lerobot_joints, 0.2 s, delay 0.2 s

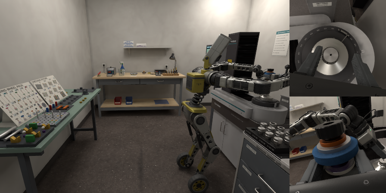R joints 91 74 -85 91 -2 67 -83, 453 -233 312, 11 99 0, 99 -11 0, 51. L joints 105 0 -104 55 -88 57 34, 634 -71 173, 52 -24 -82, -42 -91 0, 58. Torso joints 406. Base. Camera -702 -1380 501, 11 96 -27, 99 -12 0
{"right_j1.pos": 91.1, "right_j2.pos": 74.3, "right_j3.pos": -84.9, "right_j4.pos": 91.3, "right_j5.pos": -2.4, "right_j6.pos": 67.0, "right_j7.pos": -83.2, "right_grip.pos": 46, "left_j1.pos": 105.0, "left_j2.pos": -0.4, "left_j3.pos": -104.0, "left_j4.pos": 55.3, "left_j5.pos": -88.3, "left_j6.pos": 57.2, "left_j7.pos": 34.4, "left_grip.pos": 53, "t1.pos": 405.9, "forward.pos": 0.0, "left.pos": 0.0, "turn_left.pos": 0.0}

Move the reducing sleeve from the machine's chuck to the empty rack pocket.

{"right_j1.pos": 91.2, "right_j2.pos": 74.4, "right_j3.pos": -84.7, "right_j4.pos": 91.5, "right_j5.pos": -2.1, "right_j6.pos": 66.9, "right_j7.pos": -83.1, "right_grip.pos": 37, "left_j1.pos": 104.8, "left_j2.pos": -0.8, "left_j3.pos": -104.0, "left_j4.pos": 54.6, "left_j5.pos": -88.6, "left_j6.pos": 56.7, "left_j7.pos": 34.3, "left_grip.pos": 53, "t1.pos": 406.5, "forward.pos": -0.1, "left.pos": -0.1, "turn_left.pos": 0.0}
